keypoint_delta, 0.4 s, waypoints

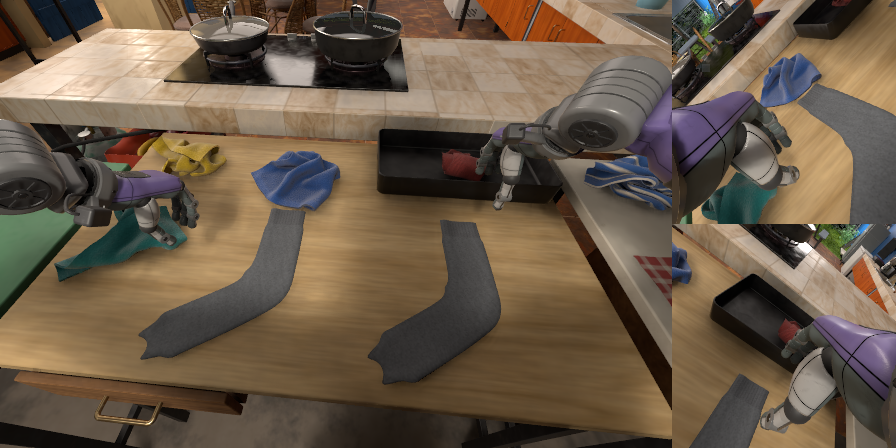R 271 342 393, 0 100 0, 6 0 100, 75, tips 15 1 124, 21 92 126, 4 92 126, -13 92 122. L -259 373 316, 0 100 -1, -39 -1 -92, 26, tips 15 -26 124, 21 -67 125, 4 -67 125, -13 -68 122. Base. Head 0 49. Camera 1305, 0 75 66, 100 0 0

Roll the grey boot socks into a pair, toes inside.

R500500500500500496500500505t500500500i500501500m500499500r500500500 L500500500t500501500i500501500m500500500r500500499 B469550500 E500500
